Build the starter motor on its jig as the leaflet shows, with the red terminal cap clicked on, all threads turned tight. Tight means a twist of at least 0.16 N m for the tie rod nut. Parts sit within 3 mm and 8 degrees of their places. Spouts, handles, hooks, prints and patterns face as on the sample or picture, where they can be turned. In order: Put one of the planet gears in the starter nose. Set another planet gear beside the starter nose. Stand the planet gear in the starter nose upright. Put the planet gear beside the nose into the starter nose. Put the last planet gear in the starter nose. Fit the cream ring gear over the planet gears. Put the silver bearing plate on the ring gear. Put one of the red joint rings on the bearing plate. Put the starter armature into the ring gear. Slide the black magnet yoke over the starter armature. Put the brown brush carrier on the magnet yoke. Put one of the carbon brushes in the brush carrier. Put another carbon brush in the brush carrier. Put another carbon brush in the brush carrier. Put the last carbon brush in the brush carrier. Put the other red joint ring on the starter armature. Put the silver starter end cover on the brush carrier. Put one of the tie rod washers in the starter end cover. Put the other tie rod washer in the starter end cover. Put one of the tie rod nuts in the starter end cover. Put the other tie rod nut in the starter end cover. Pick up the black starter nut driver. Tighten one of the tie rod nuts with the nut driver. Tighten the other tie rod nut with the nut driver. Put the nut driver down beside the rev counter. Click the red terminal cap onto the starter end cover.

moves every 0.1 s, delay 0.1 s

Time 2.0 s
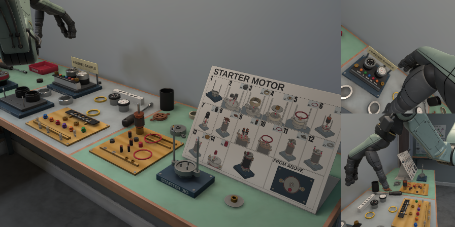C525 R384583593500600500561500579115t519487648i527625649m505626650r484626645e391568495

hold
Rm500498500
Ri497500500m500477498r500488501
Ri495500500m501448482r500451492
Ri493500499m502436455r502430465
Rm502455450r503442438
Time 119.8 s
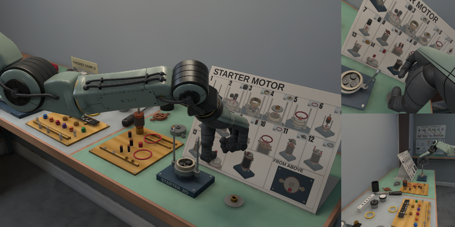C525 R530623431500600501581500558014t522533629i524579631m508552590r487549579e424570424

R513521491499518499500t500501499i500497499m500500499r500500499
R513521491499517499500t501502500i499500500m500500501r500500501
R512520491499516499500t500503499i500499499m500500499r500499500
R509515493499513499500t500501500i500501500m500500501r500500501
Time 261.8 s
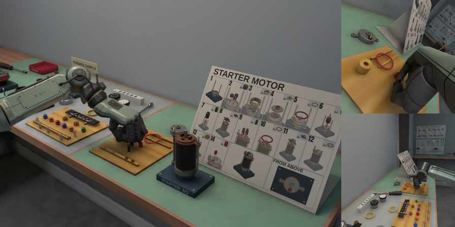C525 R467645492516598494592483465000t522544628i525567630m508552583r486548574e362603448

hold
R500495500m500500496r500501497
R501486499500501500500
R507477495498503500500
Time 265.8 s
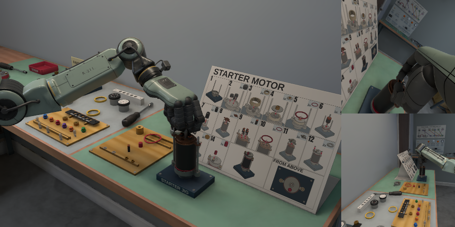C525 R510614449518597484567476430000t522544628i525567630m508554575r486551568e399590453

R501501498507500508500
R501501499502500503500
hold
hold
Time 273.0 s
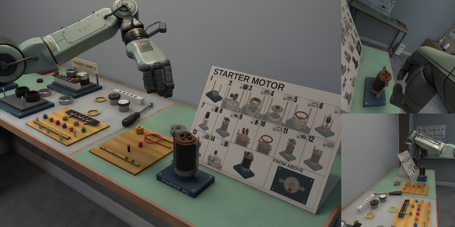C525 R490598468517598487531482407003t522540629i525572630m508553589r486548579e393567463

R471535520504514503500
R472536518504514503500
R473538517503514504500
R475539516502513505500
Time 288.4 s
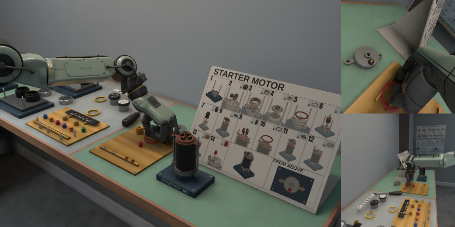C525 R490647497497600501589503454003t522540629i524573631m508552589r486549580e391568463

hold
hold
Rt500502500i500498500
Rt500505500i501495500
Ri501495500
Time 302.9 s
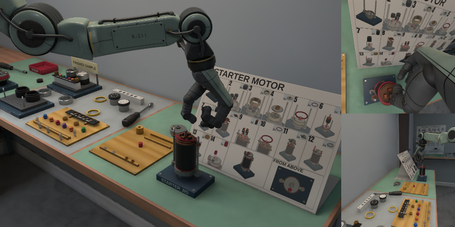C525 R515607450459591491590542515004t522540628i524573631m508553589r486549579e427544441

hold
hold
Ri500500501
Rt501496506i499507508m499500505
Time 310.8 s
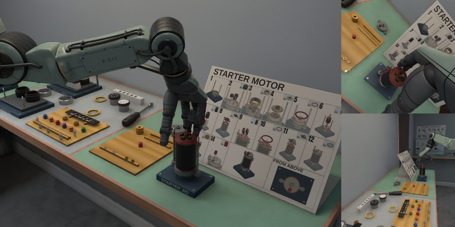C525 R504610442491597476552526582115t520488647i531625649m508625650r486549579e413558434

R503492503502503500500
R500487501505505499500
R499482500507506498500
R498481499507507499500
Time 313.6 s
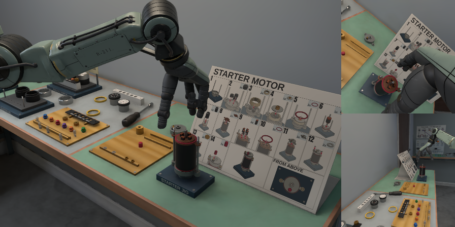C525 R505597446491599490565513575109t520494648i531622650m508622650r486549579e411559432

R502467527501509499500t499511500i500491500m500490500
R501463531501511499500t499510500i500491499m500489500
R501463534501511499500i500490500m500489500
R502465537501511498500t500507500i500490500m500489500
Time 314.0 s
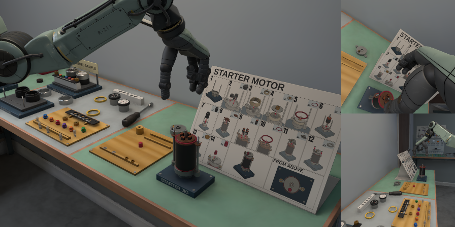C525 R505583457492599493575511566085t519506649i531610650m508610650r486549579e412558437

R502468540501512498500t500506500i500494500m501495500
R501473543502514499500i500495500m501495500
R501478546502514498500t500501500i500499500m500499500
R500485548501515497500t501504500i500497500m500496500r500500499
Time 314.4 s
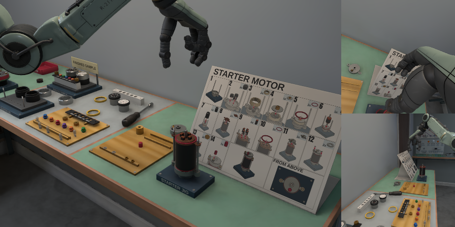C525 R506570476493600496587508550070t519512649i531602650m508602650r486549579e414556446

R500492550501516497500t500501500m500498500r500500501
R499501550501515498500t500503500r501500500
R498509549501515498500t500499500r500500501
R498517547501515497500
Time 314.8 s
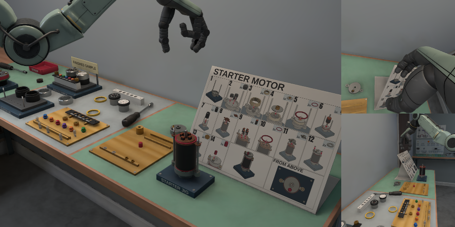C525 R506569500496600499597504525066t519515649i531600650m508600650r487549579e411555462

R498524544501514497500
R498534535500511497500
R498543524500507498500
R499549512500504499500
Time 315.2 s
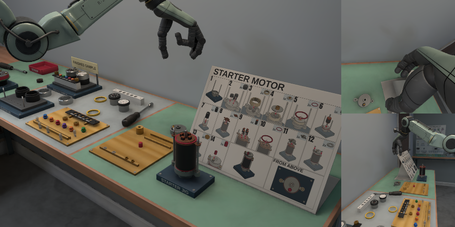C525 R505583516499600500600501508067t519514649i531599650m508600650r486549580e406557470

R500551504
R500553499
R500552498
R500552498
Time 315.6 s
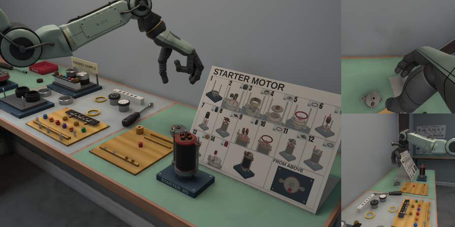C525 R505603518500600499600500507067t519514649i531599650m508600650r486549580e402559469

R500552498
R500551498
R500546498
R500535498
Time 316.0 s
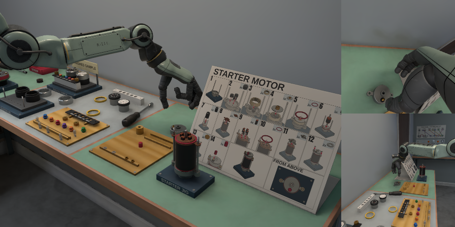C525 R505625518499600499600501507067t519514649i531599650m508600650r486549580e401561468

R500523498
R500511498
hold
R500500499
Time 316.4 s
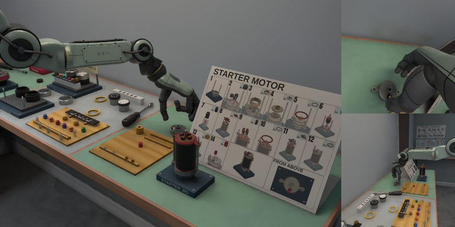C525 R505633517500600500600500507067t519514649i531599650m508600650r486549580e402560469

hold
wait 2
R500509499
R500517499
R500521500
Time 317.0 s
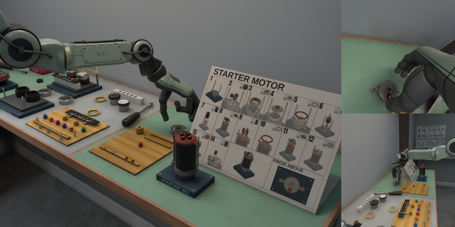C525 R505636517500600500600500507067t519514649i531599650m508600650r486549580e403559469

R500520500
R500517500
R500511500
R499506500
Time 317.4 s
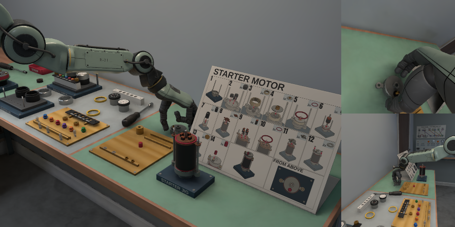C525 R505644517500600500600500507067t519514649i531599650m508600650r486549580e405557470

hold
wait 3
Rt500503500i500496500m500497500
Rt500505500i500495500m500495500
Ri500495500m500495500
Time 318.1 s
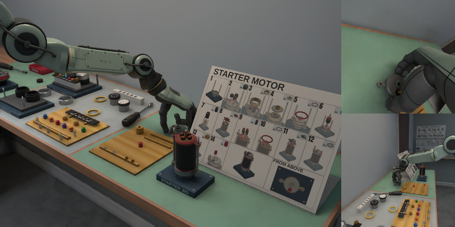C525 R505645517500600500600500507064t520515649i531597650m508598650r486549580e405557470

Rt500504500i500495500m500495500
Rt500504500i500495500m500495500
Ri500495500m500495500
Rt500504500i500495500m500495500
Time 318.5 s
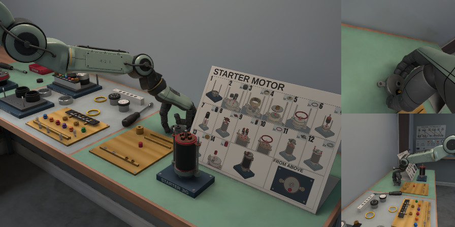C525 R505645517500600500600500507054t520519649i531592650m508592650r486549580e405557470

Rt500501500i500499500m500499500
Rt500508499i500498499m500498499r500500498
Rt501516498i499494499m500495498r500500496
Rt501520497i499491499m499492498
Ri499491499m499491498r500500496
Rt501519496i499489498m500489497r500500497
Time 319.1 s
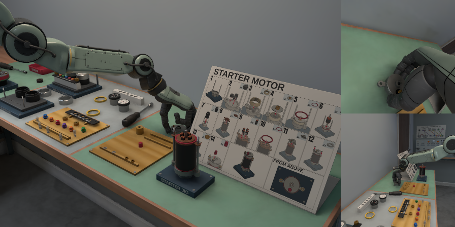C525 R505645517500600500600500507049t519522649i531590650m508590650r486549576e405557470

Rr500500497
Rr500501497
hold
Rt502520497m499490498r500501497
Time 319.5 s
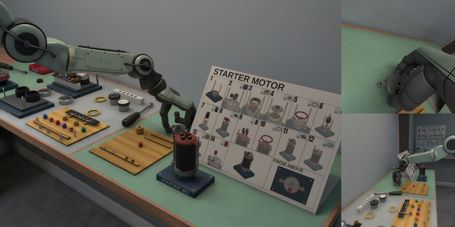C525 R505645517500600500600500507049t519522648i531589650m508589649r486549572e405557470

hold
Rr500501497
R501500500
hold
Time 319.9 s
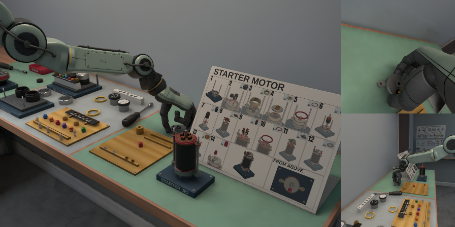C525 R505645517500600500600500507049t519522649i531589650m508589650r486551569e406557471

hold
hold
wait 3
R500491500
R500481500
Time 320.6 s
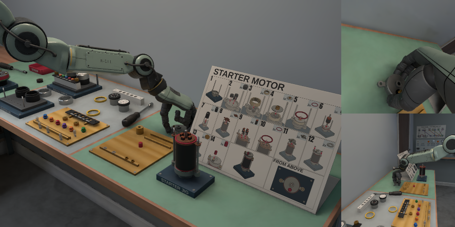C525 R505644517500600500600500507049t520522649i531589650m508589650r486551568e405557470

R500470500
R500461499
R500453500
R500451500
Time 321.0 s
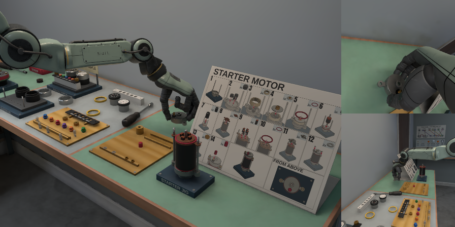C525 R505627517500600500600500507049t520522649i531589650m508589650r486551568e401561468

R500451500
R500452499
R501451497
R501451493
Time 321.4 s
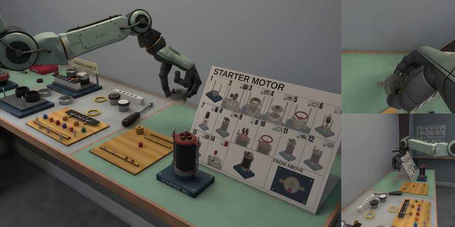C525 R505609517500600500600500507049t520522649i531589650m508589650r486551568e400561468

R502454485500498501500
R503458476500496501500
R504463468500495500500
R504468463500494500500
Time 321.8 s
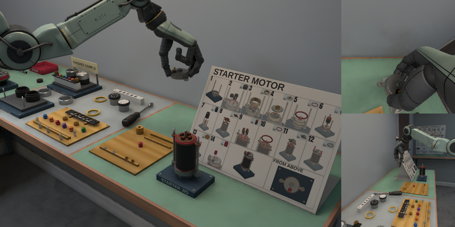C525 R506588507501600500599499512049t520522649i531589650m508589650r486551568e403561464

R503473459500493501500
R503479456500493501500
R503488453500493501500
R503496452500493500500
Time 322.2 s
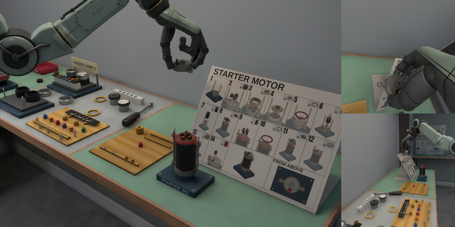C525 R507579491500600501598500521049t520522649i531589650m508589650r486551568e406561457

R503505452500493500500
R502514454499493501500
R501522457499493501500
R500527460500494500500
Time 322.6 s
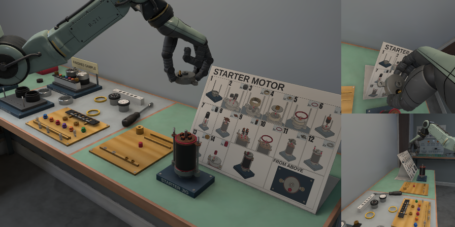C525 R508582470500600500595500532049t520522649i531589650m508589650r486551568e405563447

R500531463500494500500
R500534467500495500500
R500535470500496500500
R500532474500496499500
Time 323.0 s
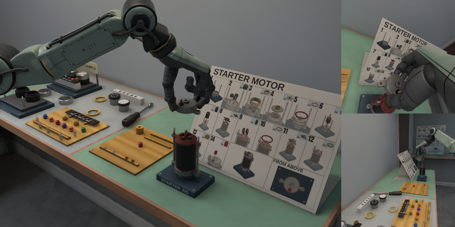C525 R508599453499600500591501541049t520522649i531589650m508589650r486551568e401566437

R500525482500497499500
R499518490
R499508496
R500502500
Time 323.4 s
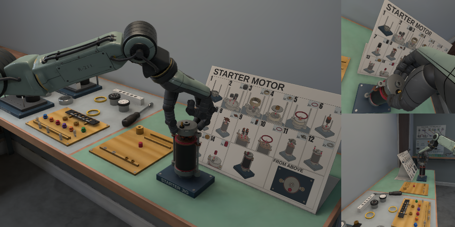C525 R508607447500600501590500543049t520522649i531589650m508589650r486551568e399567435

hold
Rt500520496m501491497r500501499
hold
R499499500499499500500
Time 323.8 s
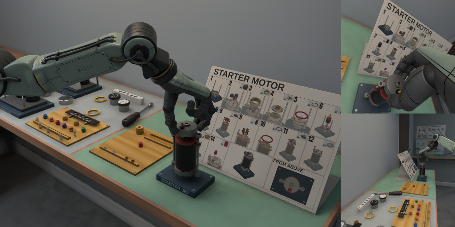C525 R509607447500600500590500543049t519522649i531589650m509589650r486552567e399567435

R499499500498499500500
R499501500
R499503500499500500500
R499505500
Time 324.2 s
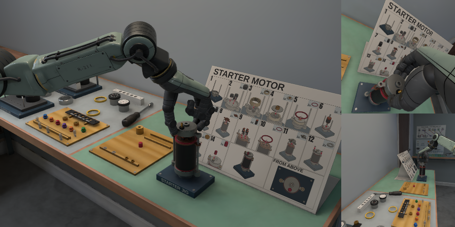C525 R508607447500600498590501544049t518522649i531589650m509590650r486552567e399567435

R500506500t503520497m499490498
hold
hold
hold
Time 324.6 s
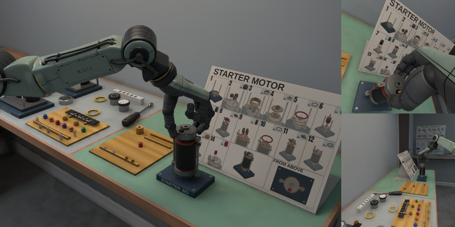C525 R508609447500600498590501544049t519522649i531589650m508589650r486552567e399567435

hold
R500502500
R500505500
R499505501
R499504501499500500500
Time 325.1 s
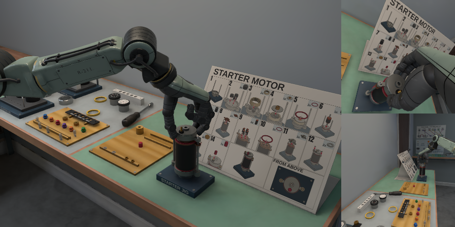C525 R508610447500600498590501544049t520522649i531589650m508589650r486552567e399568435

R500503500
hold
hold
hold
